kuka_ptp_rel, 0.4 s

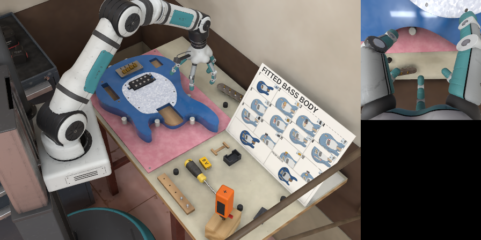R joints -28 44 83 -1 54 -20, 608 291 89, 1 -2 -100, 65 76 -1, 110, tips 0 -81 146, 102 -34 137, 37 51 147, -27 36 147, -60 -19 147. Torso joints 665. Base. Camera 107 -1004 1354, 21 64 -74, 94 -33 -2

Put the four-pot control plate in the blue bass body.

PTP_REL {A1 7.52, A2 7.78, A3 -12.05, A4 1.38, A5 3.92, A6 -18.10}
GRIP(109.1)
SET_thumb({thumb_x 0.0, thumb_y 1.2, thumb_z 0.1})
SET_index({index_x 4.5, index_y -1.4, index_z -4.7})
